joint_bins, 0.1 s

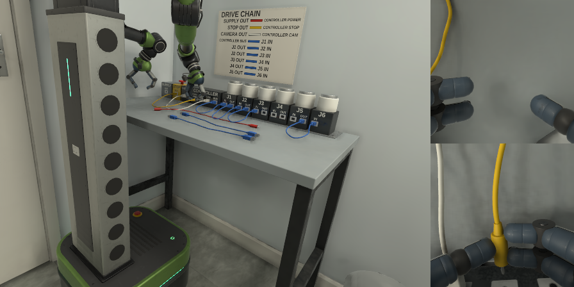R joints -43 16 56 -29 -100 -46, 412 15 852, -1 0 -100, -2 100 0, 6, tips 0 -14 127, 12 10 130, -12 10 130. L joints -7 -20 101 -28 -110 -46, 271 248 888, 0 0 -100, -65 76 0, 46, tips 0 32 130, 12 -31 130, -12 -31 130. Torso joints 828. Base. Camera -530 -840 1062, 76 57 -32, 62 -78 8

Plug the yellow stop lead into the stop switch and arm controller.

129 130 125 128 130 128 0 128 128 128 128 128 128 128 128 128 128 128 128 128 128 128 94 128 128 128 128 128 128 128 128 128 128 128 128 128
